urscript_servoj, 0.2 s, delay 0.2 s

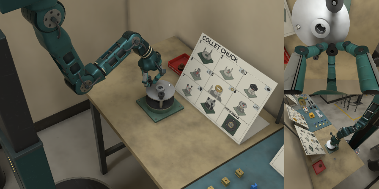R joints -4 8 103 -23 -77 -146, 480 -11 969, 1 0 -100, -86 51 -1, 22, tips 0 -18 152, 17 10 152, -17 10 152. Torso joints 836. Base. Camera -266 -998 2101, 41 58 -70, 81 -59 -1
servoj([-0.0769, 0.1380, 1.8037, -0.3928, -1.3513, -2.5543])
rq_move(218)
set_thumb([0.000, -0.018, 0.152])
set_index([0.017, 0.010, 0.152])
set_middle([-0.017, 0.010, 0.152])
set_torso([0.836])
set_base([0.000, 0.000, 0.0000])

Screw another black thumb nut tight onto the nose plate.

servoj([-0.1510, 0.2424, 1.6556, -0.6758, -1.6653, -1.9683])
rq_move(244)
set_thumb([0.000, -0.005, 0.146])
set_index([0.002, 0.001, 0.144])
set_middle([-0.002, 0.001, 0.144])
set_base([0.000, 0.000, -0.0001])
